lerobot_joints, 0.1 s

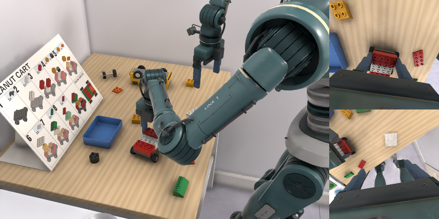R joints 121 -4 -134 107 -62 42 -94, 352 14 214, 0 0 -100, 0 -100 0, 110. L joints 30 34 -49 95 44 -92 -39, 427 201 55, 0 1 -100, -99 -15 0, 62. Torso joints 466. Base. Camera -168 925 840, 49 -64 -59, -79 -61 1
{"right_j1.pos": 121.4, "right_j2.pos": -4.4, "right_j3.pos": -133.8, "right_j4.pos": 107.3, "right_j5.pos": -62.1, "right_j6.pos": 41.7, "right_j7.pos": -94.0, "right_grip.pos": 100, "left_j1.pos": 30.3, "left_j2.pos": 33.8, "left_j3.pos": -48.8, "left_j4.pos": 94.9, "left_j5.pos": 43.6, "left_j6.pos": -92.5, "left_j7.pos": -39.1, "left_grip.pos": 57, "t1.pos": 466.0, "forward.pos": 0.0, "left.pos": 0.0, "turn_left.pos": 0.0}

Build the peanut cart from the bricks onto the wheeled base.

{"right_j1.pos": 121.5, "right_j2.pos": -4.4, "right_j3.pos": -133.8, "right_j4.pos": 107.3, "right_j5.pos": -62.1, "right_j6.pos": 41.7, "right_j7.pos": -94.0, "right_grip.pos": 100, "left_j1.pos": 29.8, "left_j2.pos": 34.0, "left_j3.pos": -48.6, "left_j4.pos": 95.0, "left_j5.pos": 43.5, "left_j6.pos": -91.8, "left_j7.pos": -38.8, "left_grip.pos": 46, "t1.pos": 466.0, "forward.pos": 0.0, "left.pos": 0.0, "turn_left.pos": 0.0}
